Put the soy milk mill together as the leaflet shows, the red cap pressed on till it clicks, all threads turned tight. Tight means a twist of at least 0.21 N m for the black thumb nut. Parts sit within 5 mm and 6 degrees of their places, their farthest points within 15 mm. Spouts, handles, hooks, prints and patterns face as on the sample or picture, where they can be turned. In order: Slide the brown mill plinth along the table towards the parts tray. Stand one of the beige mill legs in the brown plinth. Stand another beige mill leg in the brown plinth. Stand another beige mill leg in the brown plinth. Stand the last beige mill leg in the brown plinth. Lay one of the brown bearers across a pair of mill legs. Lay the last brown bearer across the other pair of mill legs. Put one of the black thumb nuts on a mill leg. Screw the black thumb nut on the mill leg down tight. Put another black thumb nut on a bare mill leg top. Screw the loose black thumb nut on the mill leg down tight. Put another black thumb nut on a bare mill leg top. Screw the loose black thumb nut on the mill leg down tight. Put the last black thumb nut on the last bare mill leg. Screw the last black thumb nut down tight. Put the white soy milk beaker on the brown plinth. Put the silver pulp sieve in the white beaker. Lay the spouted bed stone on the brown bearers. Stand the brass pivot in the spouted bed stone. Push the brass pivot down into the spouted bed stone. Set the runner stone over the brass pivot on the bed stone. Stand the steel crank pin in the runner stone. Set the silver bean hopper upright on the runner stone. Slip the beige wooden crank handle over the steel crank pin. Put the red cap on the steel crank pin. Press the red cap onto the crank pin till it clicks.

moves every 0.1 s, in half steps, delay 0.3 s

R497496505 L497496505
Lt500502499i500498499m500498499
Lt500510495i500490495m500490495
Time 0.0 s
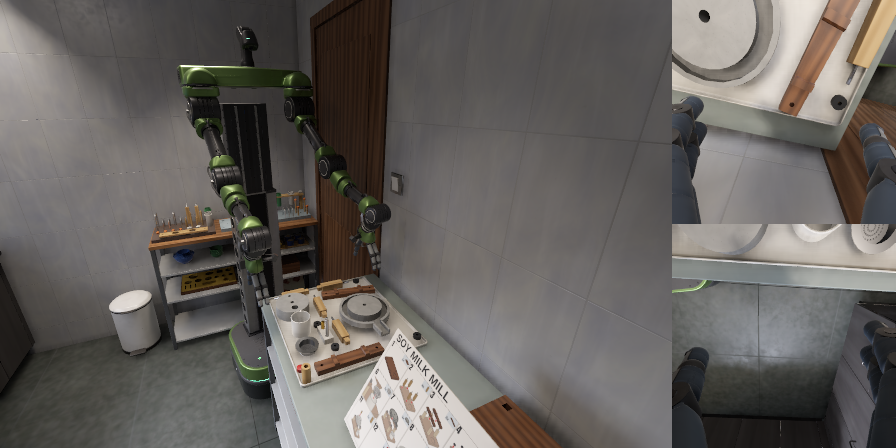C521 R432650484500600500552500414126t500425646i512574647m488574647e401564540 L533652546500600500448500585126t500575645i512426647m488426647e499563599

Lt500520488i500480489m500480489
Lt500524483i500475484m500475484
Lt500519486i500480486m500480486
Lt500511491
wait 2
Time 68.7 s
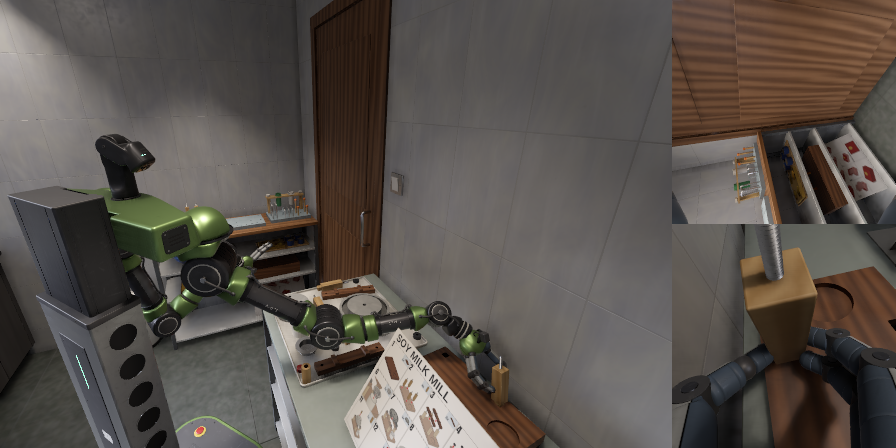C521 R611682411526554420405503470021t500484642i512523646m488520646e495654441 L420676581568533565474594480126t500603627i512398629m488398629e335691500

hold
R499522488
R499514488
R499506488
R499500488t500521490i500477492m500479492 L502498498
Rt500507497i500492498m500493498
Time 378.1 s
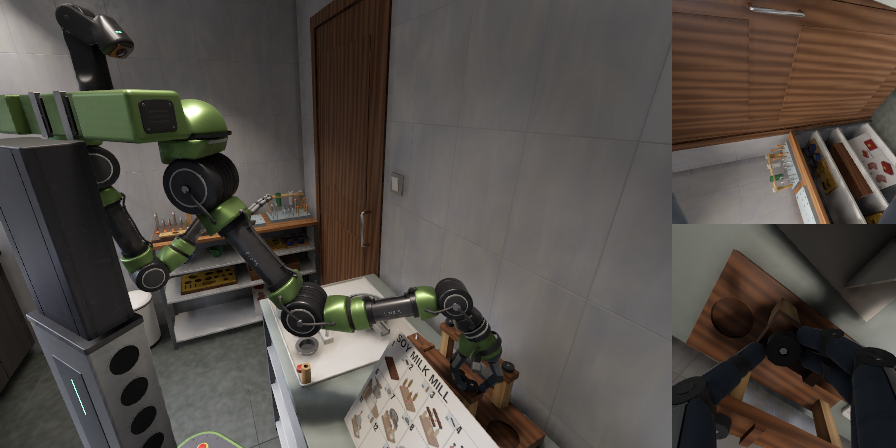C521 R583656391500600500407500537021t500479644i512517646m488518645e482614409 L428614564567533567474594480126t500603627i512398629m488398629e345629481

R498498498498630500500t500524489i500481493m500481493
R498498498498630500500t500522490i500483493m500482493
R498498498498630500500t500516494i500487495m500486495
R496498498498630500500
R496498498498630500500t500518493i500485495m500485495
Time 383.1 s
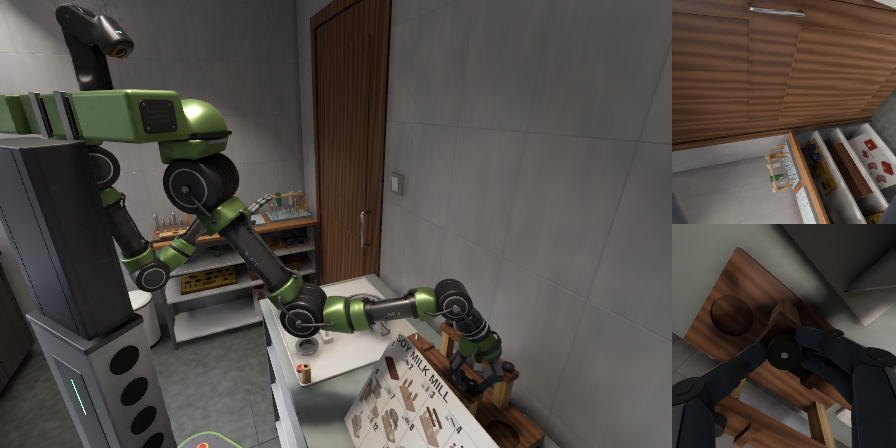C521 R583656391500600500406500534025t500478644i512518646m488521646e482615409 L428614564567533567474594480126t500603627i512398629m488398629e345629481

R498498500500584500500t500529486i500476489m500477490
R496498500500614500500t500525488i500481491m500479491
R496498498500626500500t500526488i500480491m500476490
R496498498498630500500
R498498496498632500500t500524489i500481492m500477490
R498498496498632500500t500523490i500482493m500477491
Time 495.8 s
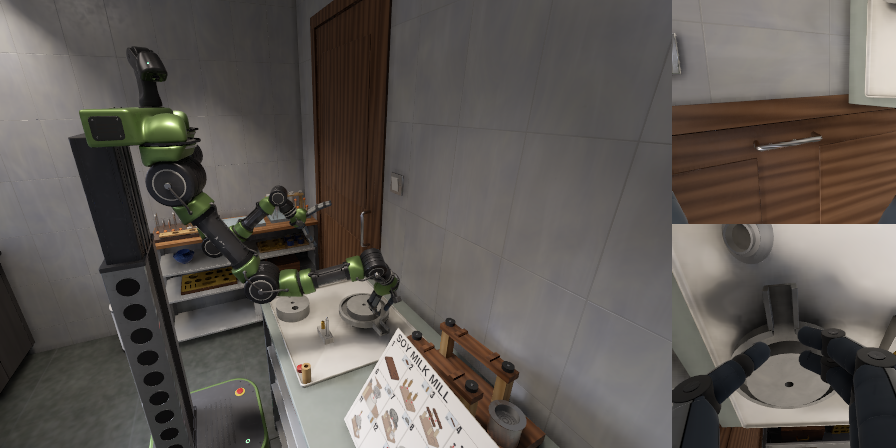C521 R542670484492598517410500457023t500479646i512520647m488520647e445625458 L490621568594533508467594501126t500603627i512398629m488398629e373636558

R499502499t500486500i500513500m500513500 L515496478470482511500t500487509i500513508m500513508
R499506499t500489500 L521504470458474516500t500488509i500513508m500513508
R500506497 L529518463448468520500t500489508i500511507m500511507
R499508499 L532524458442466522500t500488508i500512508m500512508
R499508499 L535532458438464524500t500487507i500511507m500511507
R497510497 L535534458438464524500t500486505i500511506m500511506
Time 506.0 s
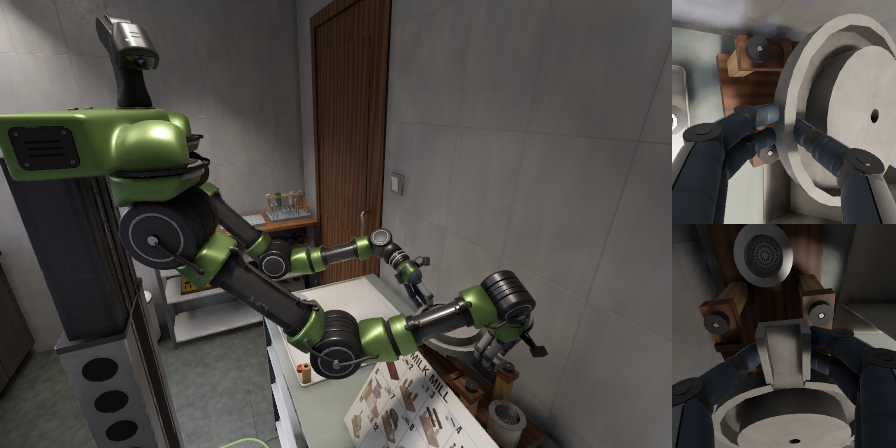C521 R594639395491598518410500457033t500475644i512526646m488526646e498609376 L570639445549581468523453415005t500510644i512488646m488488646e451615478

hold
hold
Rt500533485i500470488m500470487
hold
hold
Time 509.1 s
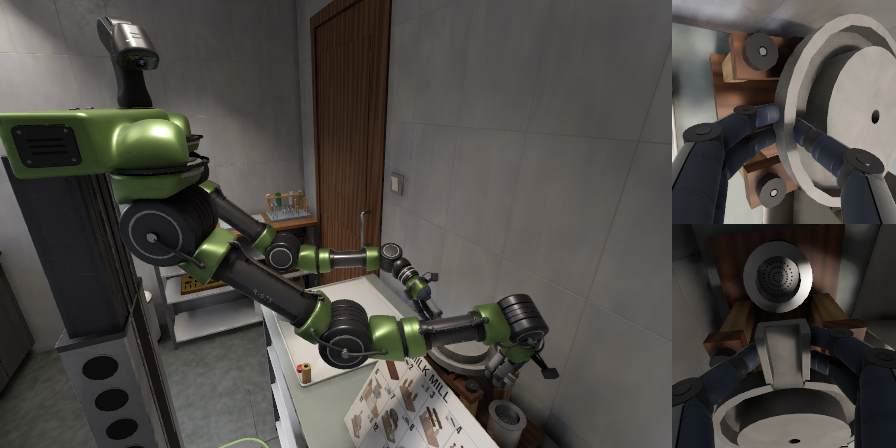C521 R601652392489598517410498456033t500475644i512525646m488525646e503603375 L577653443547582469525453415005t500510644i512488646m488488646e458607476

L491492502
hold
hold
hold
R494498500t500517495i500484495m500484495 L494500503t500483491i500514494m500515494
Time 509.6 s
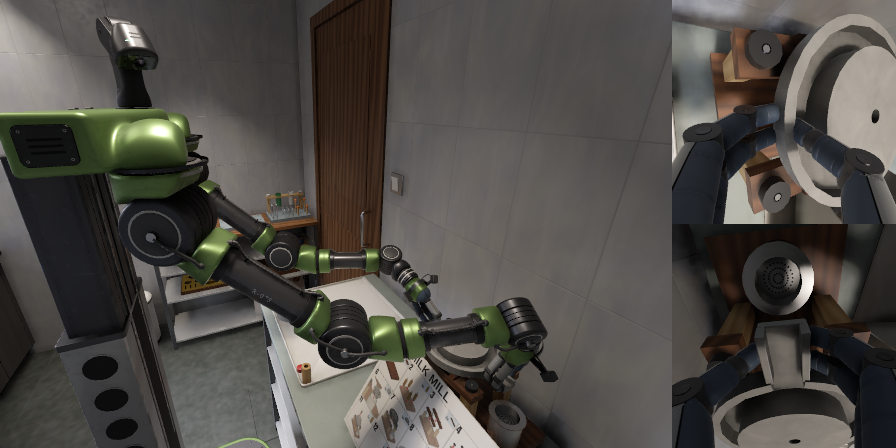C521 R601654392490598517410498456033t500475644i512525646m488525646e504603375 L576654443548582469525453415005t500510644i512488646m488488646e458607476

R494496500t500499500i500499500m500499500 L493498504t500499500i500501500m500501500
Rt500499500i500501500m500501500 Lt500502500i500499500m500499500
Rt500498500i500503500m500503500 Lt500502500i500497500m500497500
Rt500498500i500504500m500504500 Lt500502499i500496500m500496500
Rt500496500i500505500m500505500 Lt500505499i500494500m500495499
Rt500495500 Lt500506500m500496500
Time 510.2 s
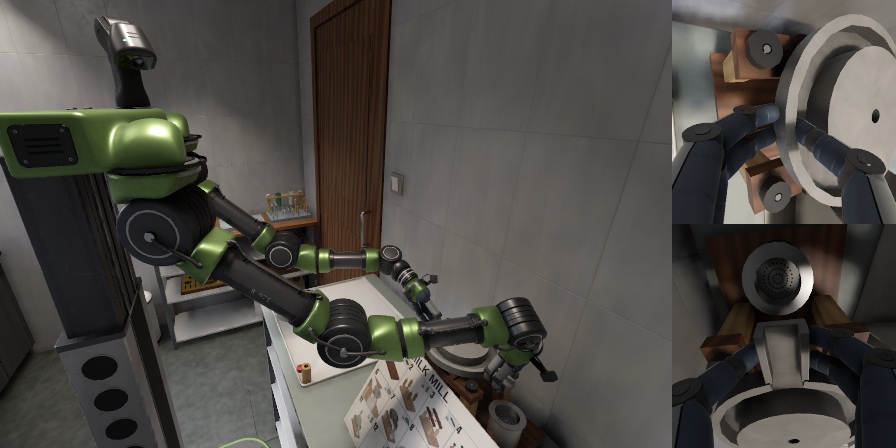C521 R601654392490598517410498456038t500472645i512527647m488527647e504603375 L576654443548582468524453415009t500513645i512487646m488487647e458606476

Lt500506501
Rt500498501 Lt500503500
R494496503 Lt500501500
L496498501
hold
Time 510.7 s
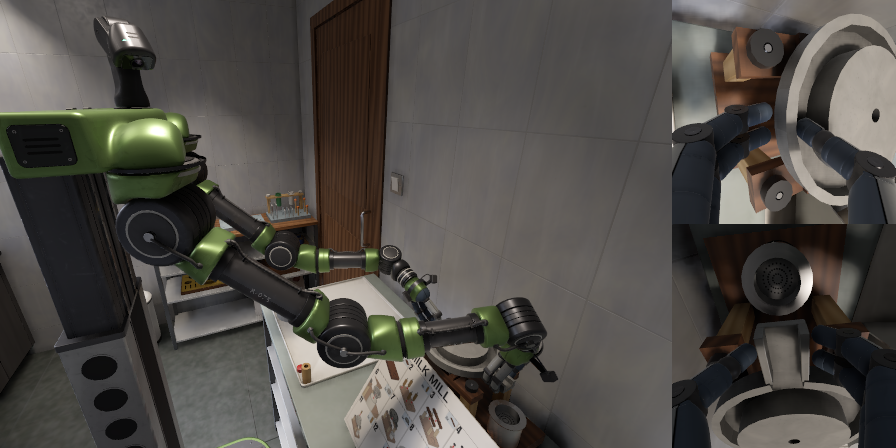C521 R601654392490598517410498456048t500467645i512532647m488532646e504603375 L576654443548582468524453415022t500520645i512481646m488482647e458607476

hold
R496480501 L496482501
R496460501t500505500i500496500m500496500 L494468503
R497430503t500512500i500488500m500488500 L490456504500498500500
R496414504500498500500t500512500 L481458512500496500500
R494416508500496500500t500504499i500497500m500497500 L462466532500490500500
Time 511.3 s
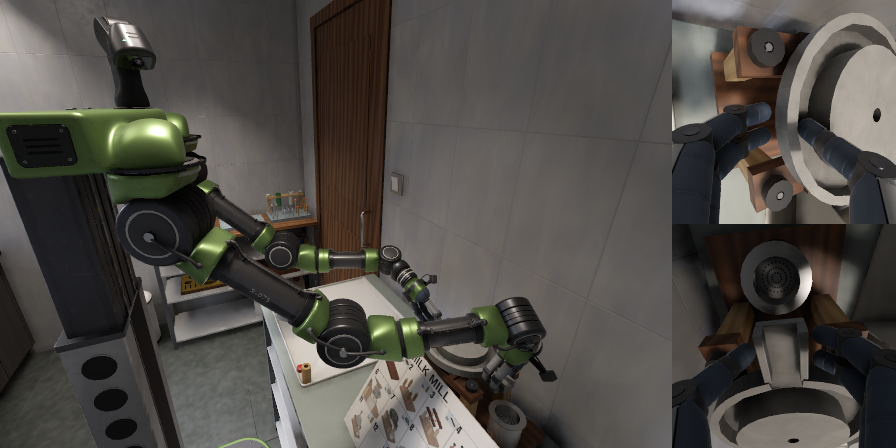C521 R601652392490598517410498456048t500467646i512532647m488532646e504603375 L576653443548582468524453415022t500520645i512481646m488482647e458607476

R488430519499492501500t500516494i500488496m500488496 L438476553500484500500
R475452541496482501500t500505498i500497499m500497499 L414486575500476500500
R464466565493470501500t500517494i500487496m500487496 L399492588499472499500
R455476584493460501500t500495503i500502502m500502502 L392498592500470497500
R447478594491456502500t500504499i500496499m500496499 L392500595501470499500
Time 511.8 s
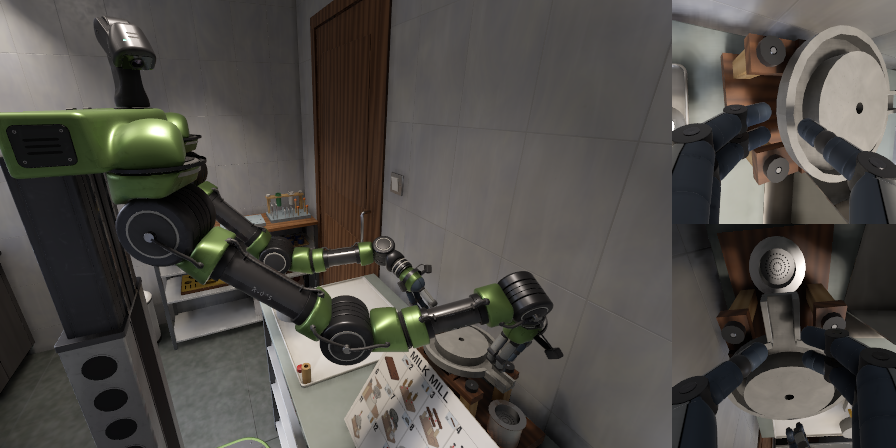C521 R600636395489598515412498452015t500485642i512517645m488517645e505601376 L567646451550582472531453418022t500520645i512481646m488482647e447617478

R441478596493454501500t500491504i500505503m500505503 L390504593501470499500
R440480595493452501500t500494502 L393506594500470500500
R439482593493452501500 L392508595500470500500
R437482592493452501500 L393508594500470500500
R435486589494452500500i500501500m500501500 L393510594500468500500
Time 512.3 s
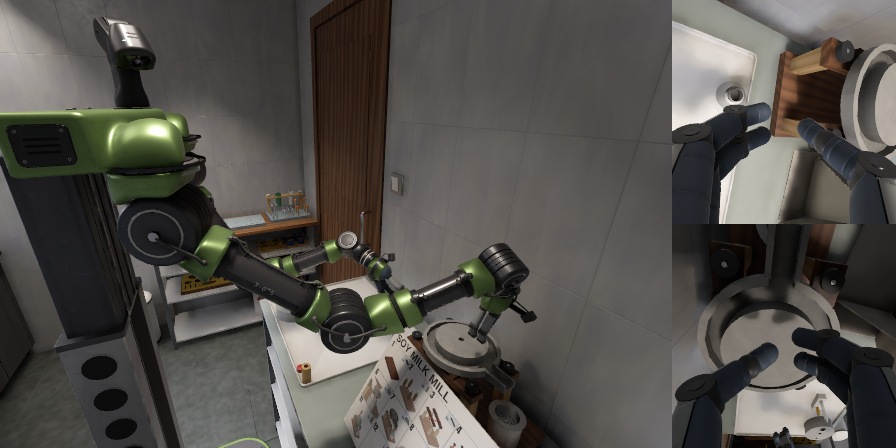C521 R590632411485599506429494430014t500485644i512516646m488516646e503602386 L547646469556581483547453425022t500520645i512481646m488482647e422632481

R432488586496452498500 L393512594500468500500
R431492584496452498500 L393512594503468500500
R428496581496452498500 L392512592503470500500
R428500578496452498500 L393514591503470500500
R428506576497452500500 L395514592500470500500
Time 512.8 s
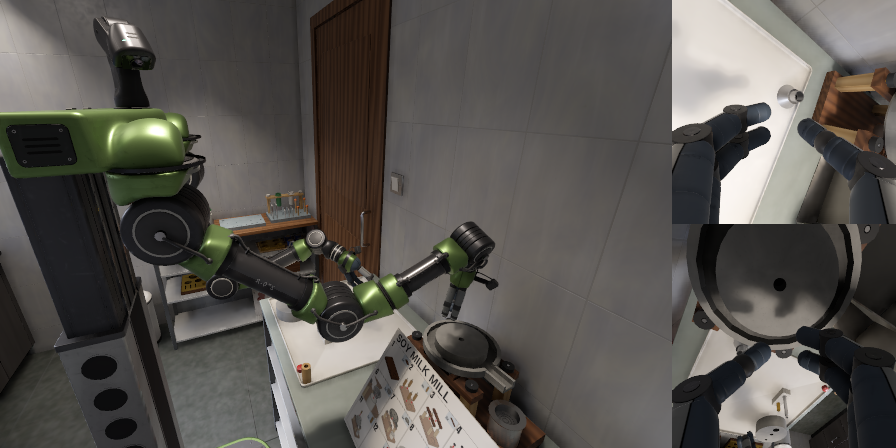C521 R575629432486599495461490408021t500480645i512519647m488519647e499605396 L522649491558581497564452440022t500520645i512481646m488482647e399638480

R425510573499452499500 L395516592500470500500
R424514571500452500500 L395516592500468500500
R421518568500452500500 L395516592503468500500
R420524567500452500500 L395518592503468500500
R420528564501452499500 L395518592503470500500
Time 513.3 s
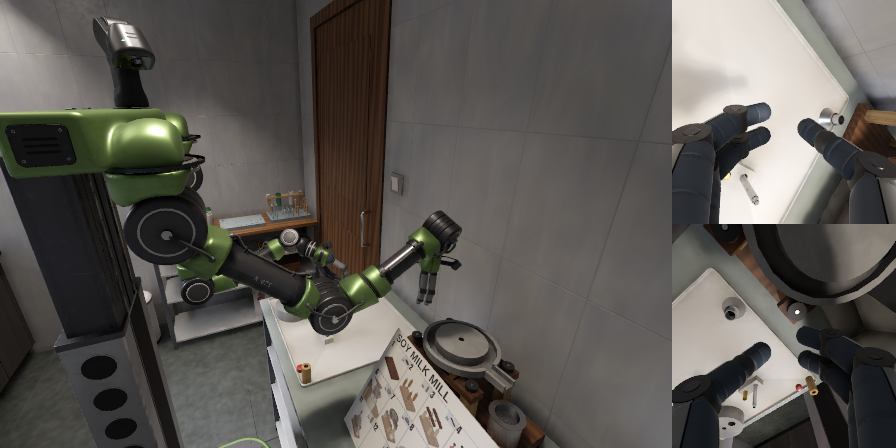C521 R562630447490599489492488401022t500480645i512519647m488519647e493608404 L502651510558581509574452453022t500520645i512481646m488482647e381638473

R419534562501450499500 L396520591500470500500
R416538559503450500500 L396520591501470501500
R415542558503452500500 L396522591501468501500
R414548554503452500500 L396522591501468501500
R412552552506452500500 L396524591501468501500
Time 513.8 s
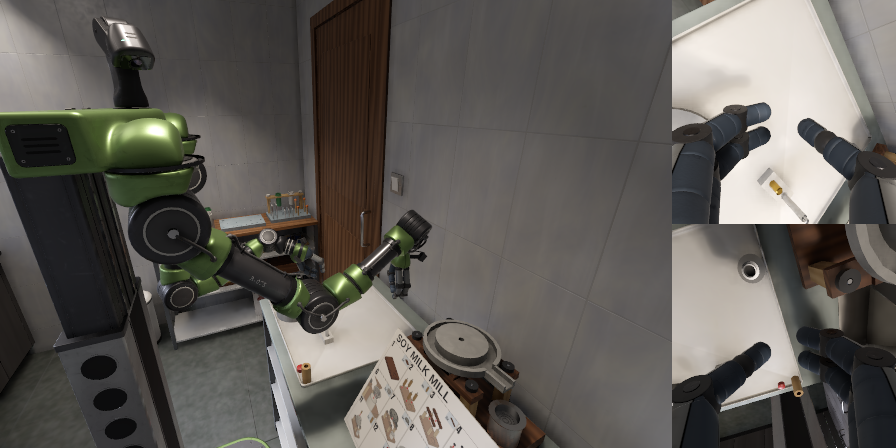C521 R545636461495599486528488405022t500480645i512519647m488519647e484613410 L479655530555581522583452471022t500520645i512481646m488482647e374636462

R411556548506452500500 L396526591503470500500
R408558545506452500500 L396528591501470499500
R407560543506452500500 L396528591501470499500
R404564540507452502500 L398530592501470501500
R405566538508452503500 L398532592501470501500
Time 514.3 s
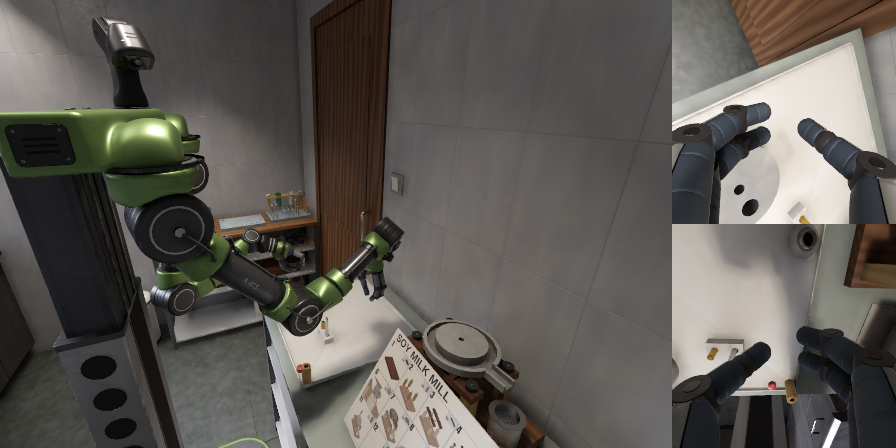C521 R527648473500599488560491421022t500480645i512519647m488519647e473619413 L457661550548581535587452490022t500520645i512481646m488482647e379635455

R403570533508452503500 L398536590501470501500
R402572532508452503500 L399540588500470500500
R402572529508454503500 L402546586501470501500
R408568524507456505500 L411550578501472501500
R417560518507462505500 L424554565501476501500
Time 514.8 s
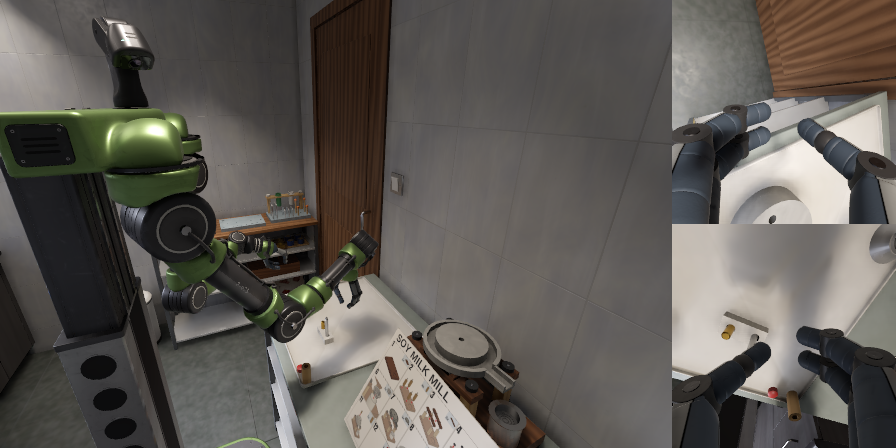C521 R506662482502600494585495447022t500480645i512519647m488519647e463624413 L435668570540580544587451509022t500520645i512481646m488482647e386637459

R436546512507470505500 L448550544501484501500
R454532506506480503500 L469540525501490501500
R474518502503488503500 L485524508
L494510500
R497500497
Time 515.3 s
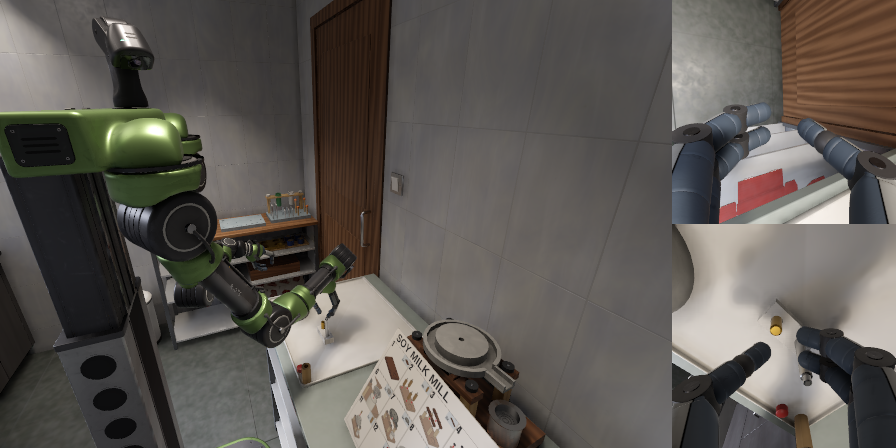C521 R488676487501600500597499475022t500480645i512519647m488519647e456627412 L418680586532580551584452524022t500520645i512481646m488482647e388638467

hold
hold
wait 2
R500498497 L500498497
R503500494 L503498494
hold
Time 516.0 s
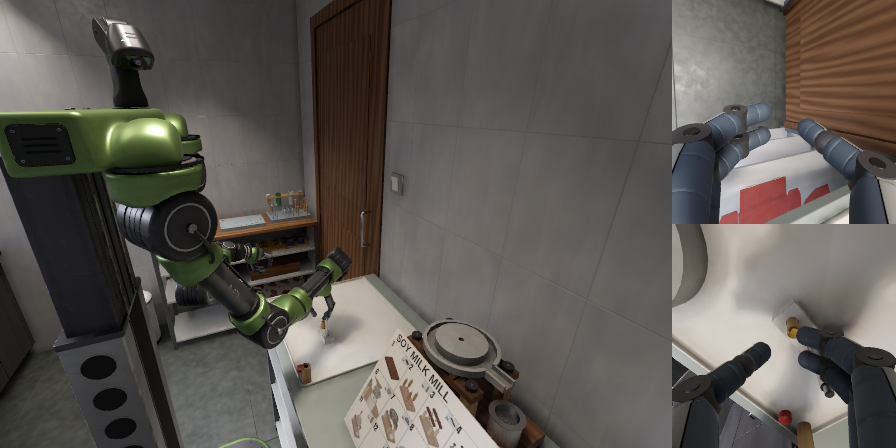C521 R487677487500600500597500477022t500480645i512519647m488519647e455627412 L417681586531580551584452525022t500520645i512481646m488482647e388638467

hold
R499498496
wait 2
R503508500500500497500
R508518503
R508532503500502497500
R507538502
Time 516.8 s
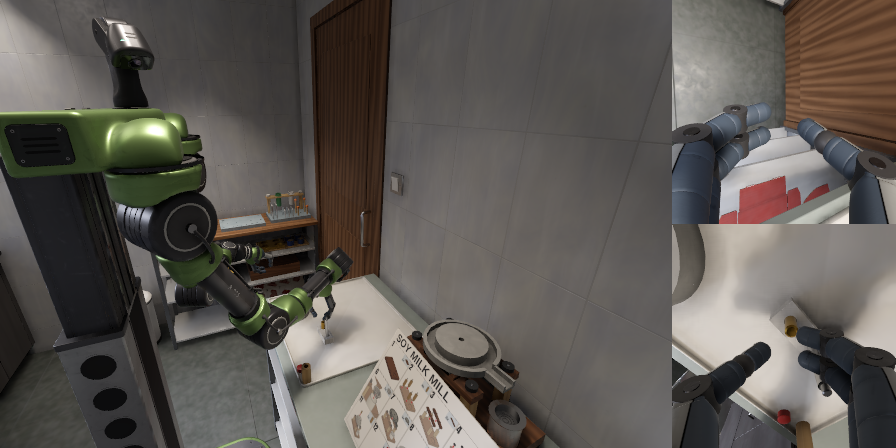C521 R487677487500600500597500477022t500480645i512519647m488519647e455627412 L418681586531580551584452525022t500520645i512481646m488482647e388638467

R501538499
R500532497
hold
hold
hold
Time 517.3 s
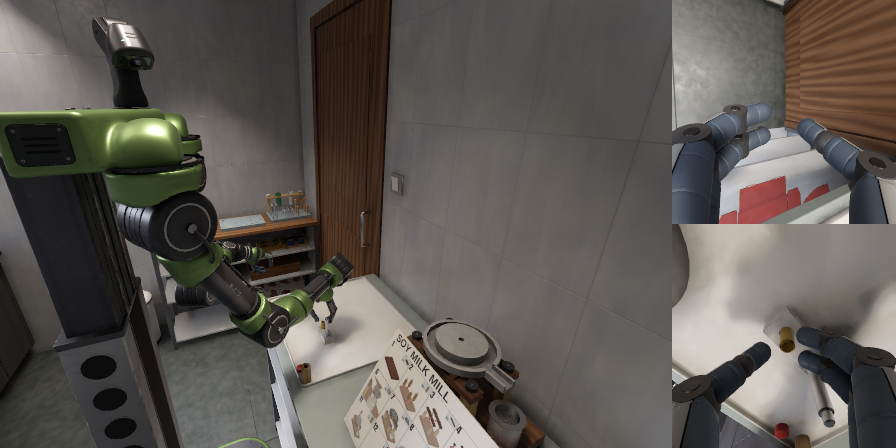C521 R489685488501600500597499476022t500480645i512519647m488519647e456626412 L418681586531580551584452525022t500520645i512481646m488482647e388638467

R499500499t500503500i500495500m500495500
Rt500504500
Rt500504500i500495500m500495500
Rt500504501i500494500m500494500
Rt500504500i500494500m500494500
Rt500505500i500494500m500494500
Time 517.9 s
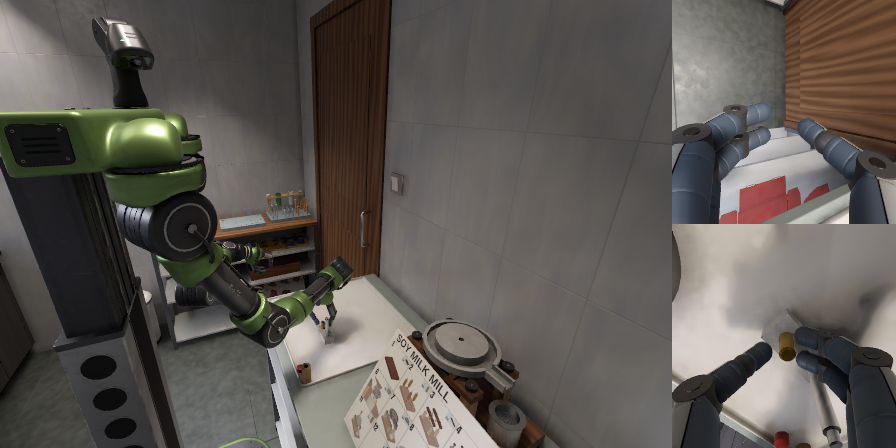C521 R489686488501600500597499476015t500483645i512515647m488515647e456626412 L418681586531580551584452525022t500520645i512481646m488482647e388638467

Rt500506500i500494500m500494500
Rt500501500i500497500m500499500
Rt500503498i500497498m500497498
Rt500506497i500495497m500495497
Rt500508496i500494497m500494497
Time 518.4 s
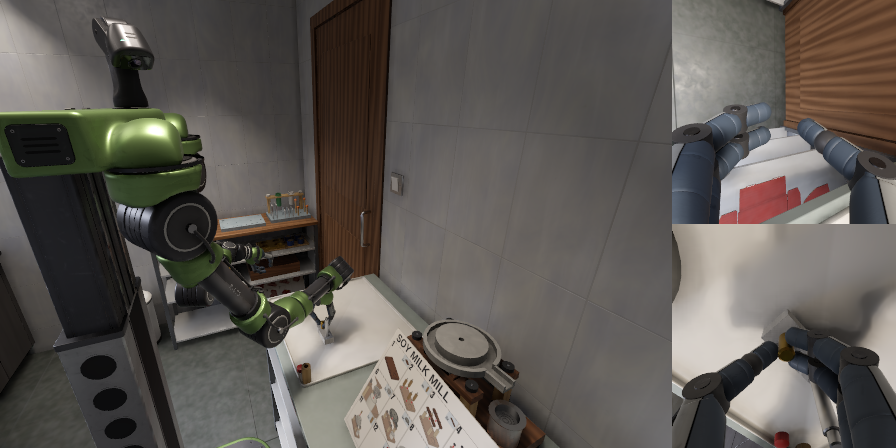C521 R488686488501600500597499476004t500488646i512509648m488509648e456626412 L418681586531580551584452525022t500520645i512481646m488482647e388638467

Rt500505498i500495498m500497499
Rt500505498m500497499
hold
Rm500496499
hold
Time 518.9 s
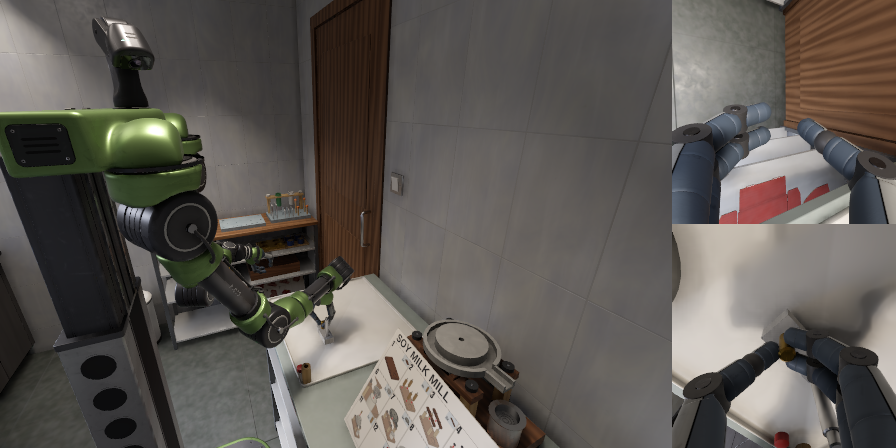C521 R489686488501600500597499476002t500489645i512509647m488508646e456627412 L418681586531580551584452525022t500520645i512481646m488482647e388638467

R500496497
R500486497
R500474497
R499462499
R503454497501502499500
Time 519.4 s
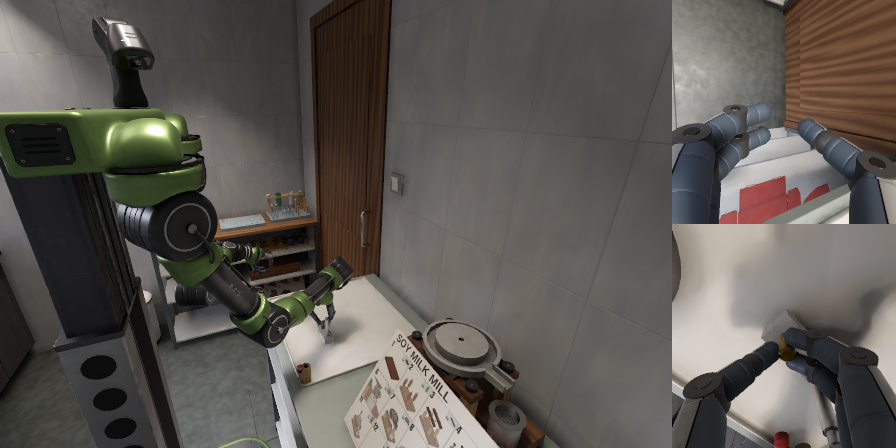C521 R489685488501600500597499476002t500489645i512509647m488508647e456627412 L418681586531580551584452525022t500520645i512481646m488482647e388638467

R521448503503510497500
R546442507504518496500t500506497i500494497m500496498
R572430511509528495500t500507497i500493497m500495498
R589420512510536493500
R602410508513540491500
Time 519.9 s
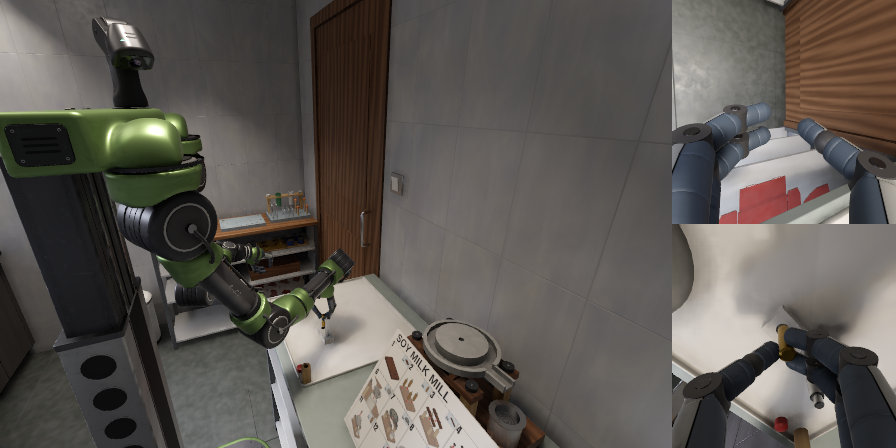C521 R492676488502600501596498471002t500489645i512509647m488508647e457626412 L418681586531580551584452525022t500520645i512481646m488482647e388638467

R606408504513542491500i500493497
R606408498513542491500
R607410493512542492500
R608412486510540493500
R610414479510540493500
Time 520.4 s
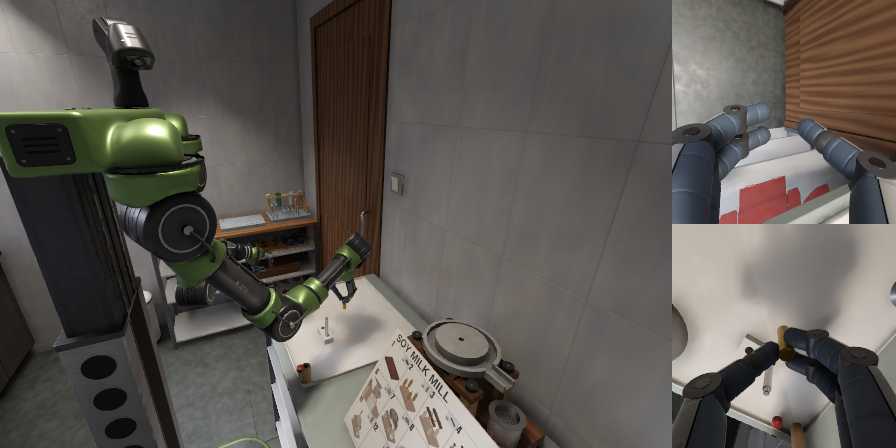C521 R515656490510599509582497443002t500489645i512508646m488508646e466622414 L418681586531580551584452525022t500520645i512481646m488482647e388638467

R610418473509540495500
R611420465509540495500
R611424456509540495500
R609430448509540498500
R609436439507540499500
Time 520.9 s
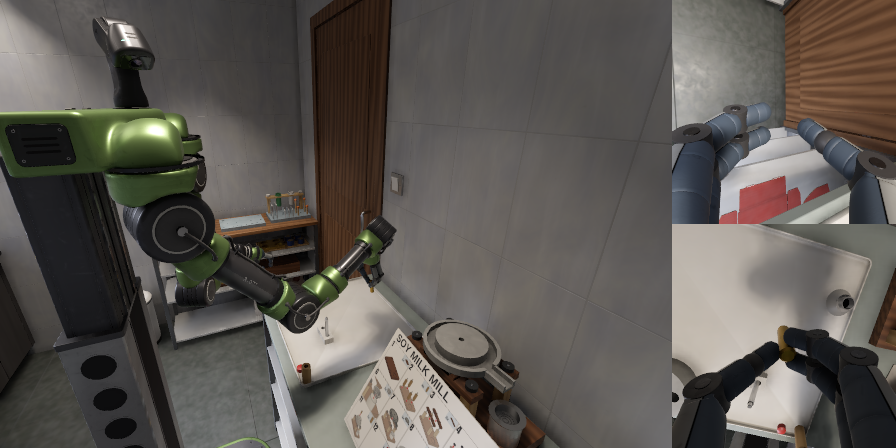C521 R539639486517598511561499421002t500489645i512508646m488508646e477615414 L418681586531580551584452525022t500520645i512481646m488482647e388638467

R608444429506538500500
R605454416504538502500
R598466406503538506500
R592480396501536507500
R585492388498534510500
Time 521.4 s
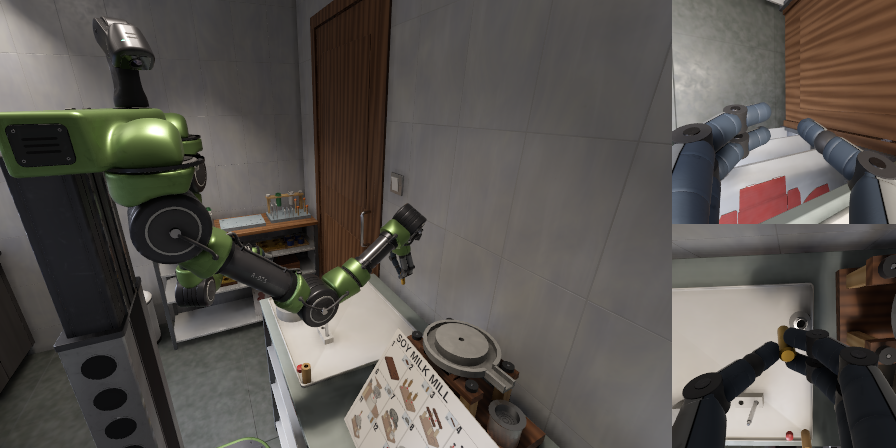C521 R561627474520597511539502408002t500489645i512508646m488508646e489608410 L418681586531580551584452525022t500520645i512481646m488482647e388638467

R576504381497532511500
R566514376496532514500
R555524373496530517500
R543530372495528518500
R533532379495524518500
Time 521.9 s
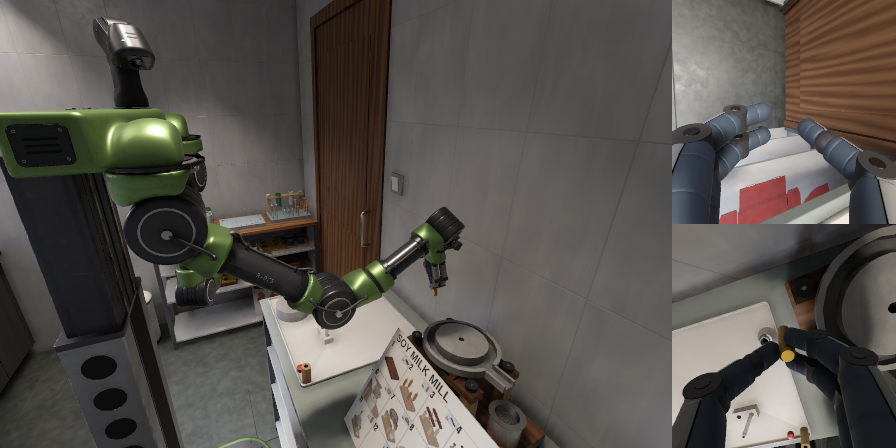C521 R579626450514599505514504401002t500489645i512508646m488508646e499603401 L418681586531580551584452525022t500520645i512481646m488482647e388638467

R524530389495520515500
R514524414495516512500
R507518439497510508500
R503508468498506504500
R499502487499502501500
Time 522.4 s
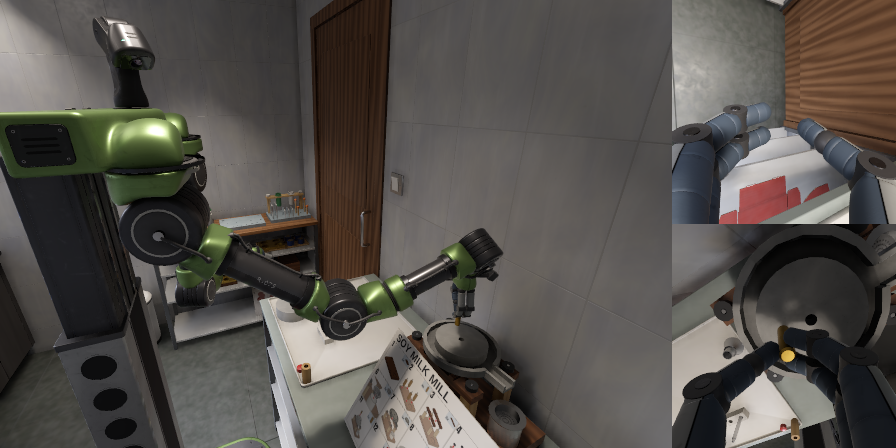C521 R587633425502600501496501400002t500489645i512508646m488508646e503601390 L418681586531580551584452525022t500520645i512481646m488482647e388638467

hold
R497498500
hold
hold
hold
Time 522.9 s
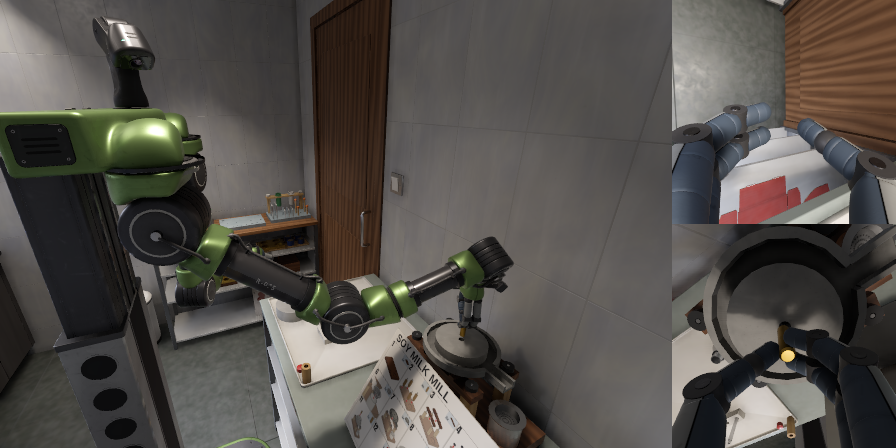C521 R587634421500600500493500400002t500489645i512508646m488508646e504601388 L418681586531580551584452525022t500520645i512481646m488482647e388638467

R497498500
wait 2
R496500501496500501500
R497502503491500502500
R497508503489500502500
R497512503490500501500
R496516501
R497516500497500500500
R497518500
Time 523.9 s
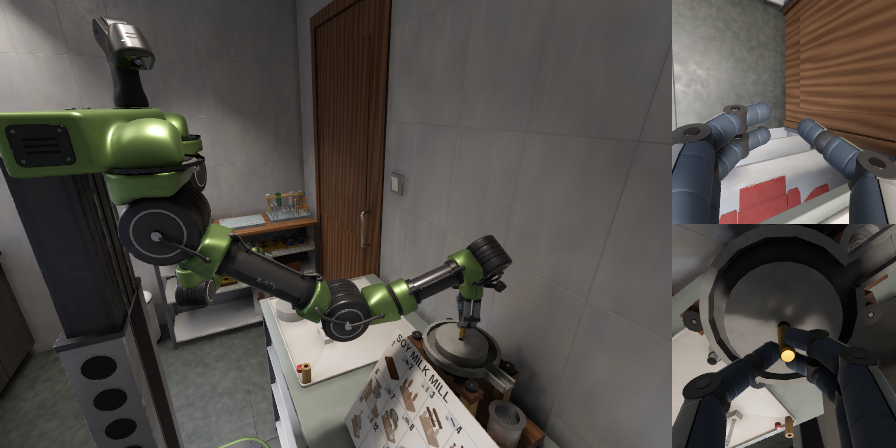C521 R587635421498600495493495400002t500489645i512508646m488508646e504600390 L418681586531580551584452525022t500520645i512481646m488482647e388638467

R499516499
R497514500
hold
L500498500
hold
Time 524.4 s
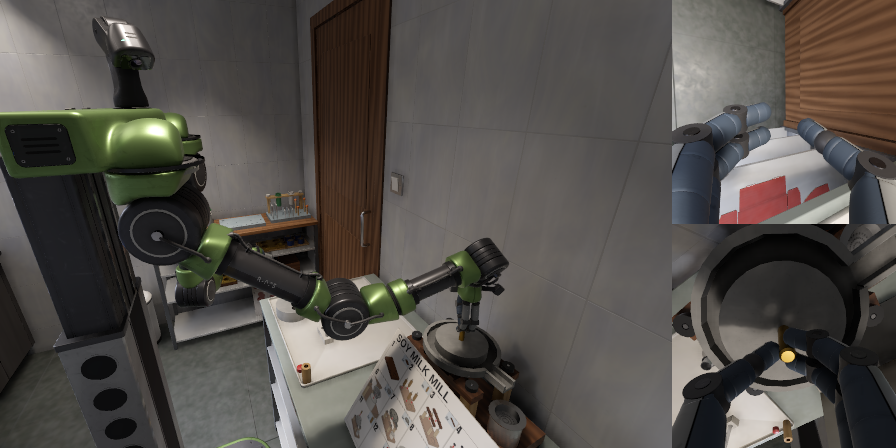C521 R587638422499600493493493400001t500489644i512508646m488507646e504600390 L418681586531580551584452525022t500520645i512481646m488482647e388638467

hold
R497502497t500514494i500487494m500488495
R497498497t500515493i500486494m500488494
Rt500505498i500495498m500496498
Rt500499500i500501500m500502500
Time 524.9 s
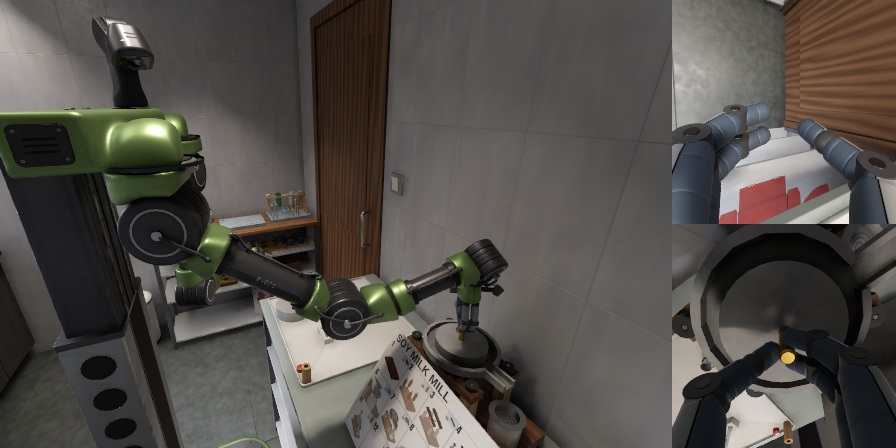C521 R587639422498600493493493400000t500490644i512507646m488507646e504600391 L418681586531580551584452525022t500520645i512481646m488482647e388638467

Rt500497500i500503500m500503500
Rt500496500i500504500m500504500
Rt500496500i500505500m500505500
Rt500492500i500510500m500511500
Rt500495501
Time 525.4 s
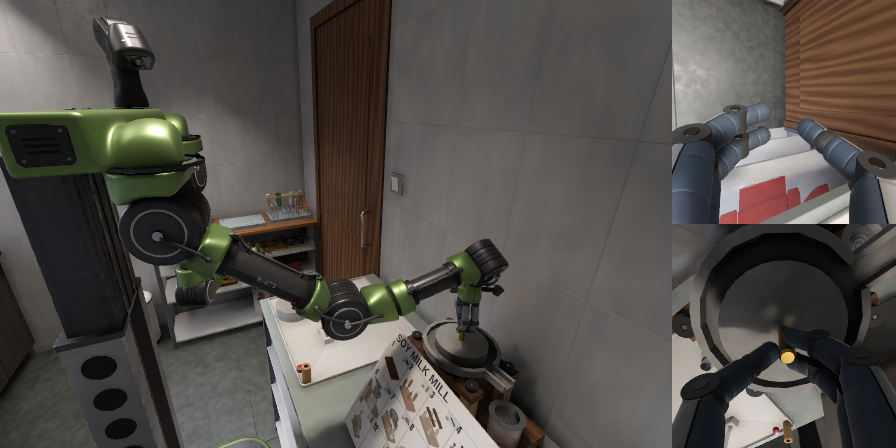C521 R587639422498600493493493400007t500486644i512511646m488510646e504601390 L418681586531580551584452525022t500520645i512481646m488482647e388638467

Ri500506501m500506501
Ri500502501
R497496500
R499482499
R497468497
R499460493503500500500
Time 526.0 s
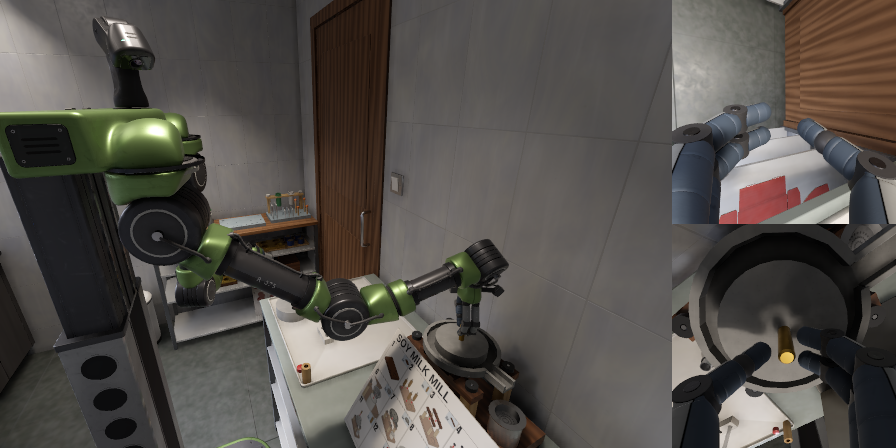C521 R587639422498600493493493400022t500480645i512519647m488519647e504601390 L418681586531580551584452525022t500520645i512481646m488482647e388638467

R498462486504500499500
R497476470509500498500
R496492460513500496500
R498510464
R498522480
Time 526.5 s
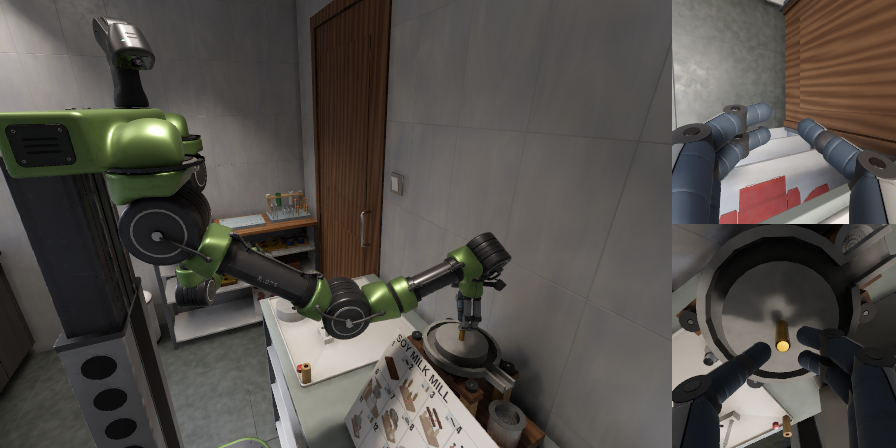C521 R587632420499600495493495400022t500480645i512519647m488519647e505600389 L418681586531580551584452525022t500520645i512481646m488482647e388638467

R497528494
R497534500
R497542500t500497502
R497548500t500495502
R499550499t500493503
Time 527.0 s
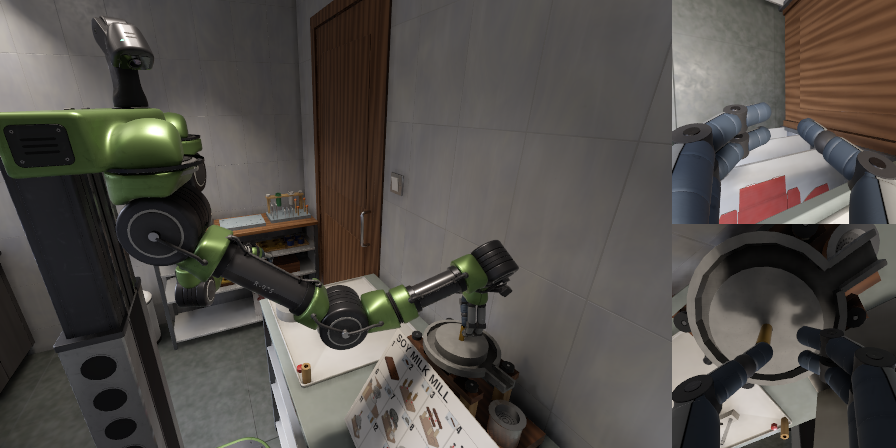C521 R587634415500600500493500400018t500484644i512519647m488519647e503602386 L418681586531580551584452525022t500520645i512481646m488482647e388638467

R497550497t500492503
R497548497t500492503
R496548496t500491504
R496548496t500490504
R496546496t500489505
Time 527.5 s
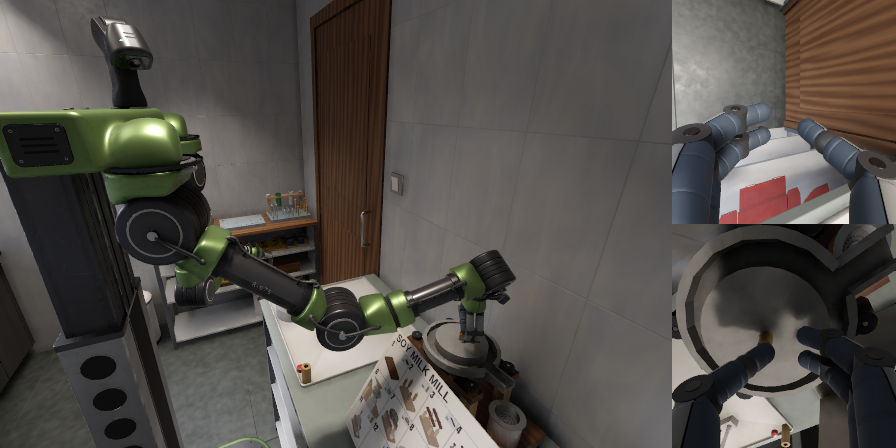C521 R587640416501600501493501400018t500484644i512519647m488519647e502603385 L418681586531580551584452525022t500520645i512481646m488482647e388638467

R497532494t500488505
R497516494t500487506
R497502494t500486506
R497492497t500486506
R497492500t500488504
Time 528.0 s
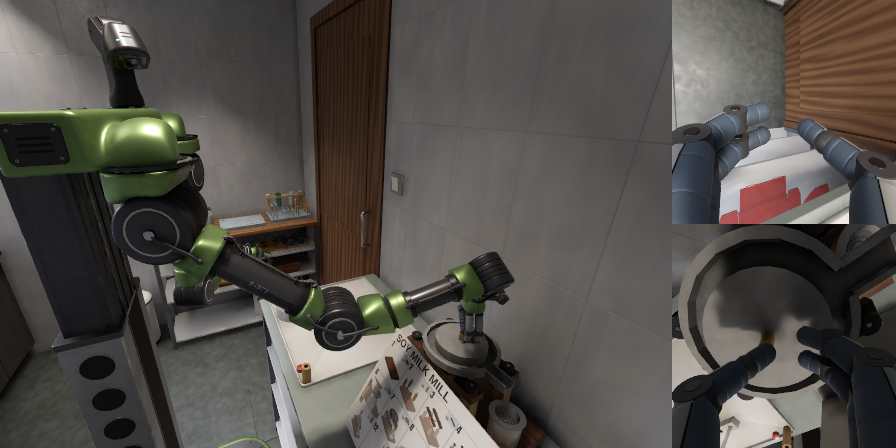C521 R587640416501600502493502400018t500484643i512519647m488519647e503603385 L417681586531580551584452525022t500520645i512481646m488482647e388638467

Rt500491502
Rt500498500
R494496500500500500500t500507497
Rt500509497
Rt500508497
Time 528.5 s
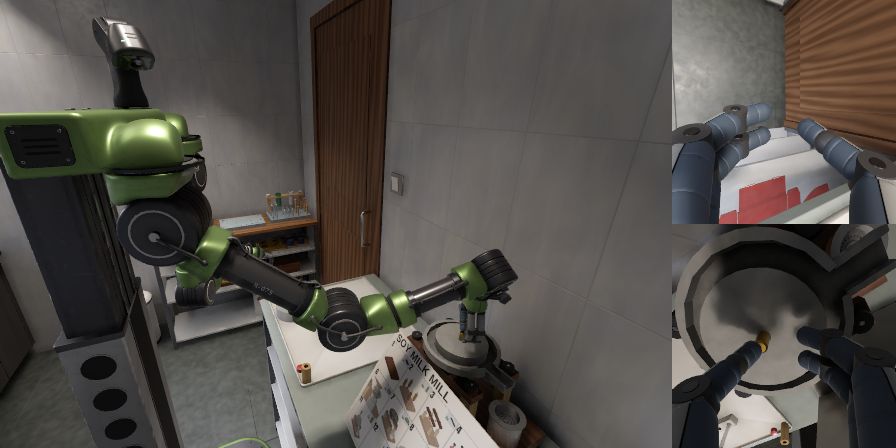C521 R587639416500600500493500400032t500470649i512519647m488519647e503603386 L418681586531580551584452525022t500520645i512481646m488482647e388638467

R499496499
R499484499
R497466500t500497500i500504500m500504500
R497442500t500488500i500512500m500512500
R497422500t500480500i500520500m500520500
